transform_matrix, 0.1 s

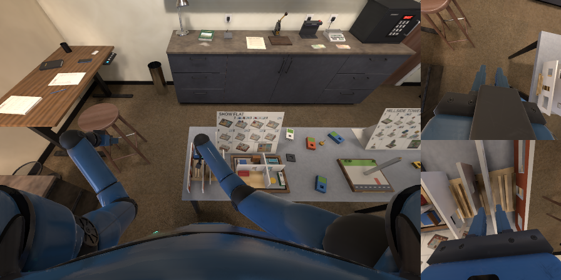R 503 40 124, 0 0 -100, 1 100 0, 24. L 535 500 302, 54 0 -84, -1 -100 0, 24. Base. Head 0 56. Camera 102 -1 951, 56 0 -83, 0 -100 0
right matrix: -1.000 0.006 0.004 0.503 0.006 1.000 -0.005 0.040 -0.005 -0.005 -1.000 0.124; gripper: 0.024
left matrix: 0.841 -0.006 0.542 0.535 -0.006 -1.000 -0.001 0.500 0.542 -0.003 -0.841 0.302; gripper: 0.024
base: 0.000 0.000 0.000
head: -0.001 0.977

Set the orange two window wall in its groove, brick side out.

right matrix: -1.000 0.006 0.004 0.503 0.006 1.000 -0.003 0.041 -0.004 -0.003 -1.000 0.122
left matrix: 0.841 -0.006 0.542 0.535 -0.006 -1.000 -0.001 0.500 0.542 -0.002 -0.841 0.302
